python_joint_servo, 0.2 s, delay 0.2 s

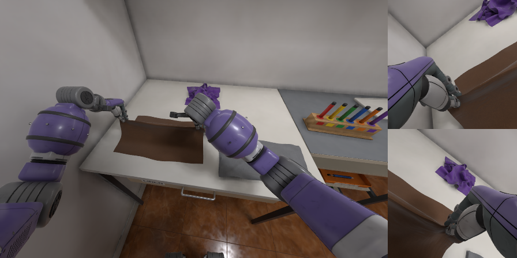R joints 66 12 -50 98 7 -95 57, 552 -18 898, 3 0 -100, 99 -15 3, 0, tips 15 41 124, 22 51 126, 4 50 125, -13 47 122. L joints 56 34 -8 84 39 -73 -4, 603 334 898, 3 0 -100, -99 14 -3, 0, tips 15 -38 125, 24 -51 126, 6 -50 126, -10 -43 56. Torso joints 445. Base. Head 0 49. Camera 158 0 1327, 66 0 -75, 0 -100 0
right.servo_j([1.156, 0.213, -0.877, 1.718, 0.125, -1.665, 0.999])
right.gripper.move(0.000)
right.move_thumb(0.015, 0.041, 0.124)
right.move_index(0.022, 0.051, 0.126)
right.move_middle(0.004, 0.050, 0.125)
right.move_ring(-0.013, 0.047, 0.122)
left.servo_j([0.972, 0.601, -0.143, 1.474, 0.688, -1.282, -0.076])
left.gripper.move(0.000)
left.move_thumb(0.015, -0.038, 0.125)
left.move_index(0.024, -0.051, 0.126)
left.move_middle(0.006, -0.050, 0.126)
left.move_ring(-0.010, -0.043, 0.056)
torso.move(0.445)
base.move(0.000, 0.000, 0.000)
head.move(0.002, 0.850)

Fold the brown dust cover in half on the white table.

right.servo_j([1.251, 0.212, -0.847, 1.748, 0.181, -1.754, 0.969])
right.move_thumb(0.022, 0.084, 0.096)
right.move_index(0.017, 0.022, 0.110)
right.move_middle(0.005, 0.036, 0.117)
left.servo_j([1.064, 0.605, -0.151, 1.512, 0.690, -1.376, -0.039])
left.move_thumb(0.022, -0.087, 0.095)
left.move_index(0.016, -0.026, 0.113)
left.move_middle(0.003, -0.028, 0.111)
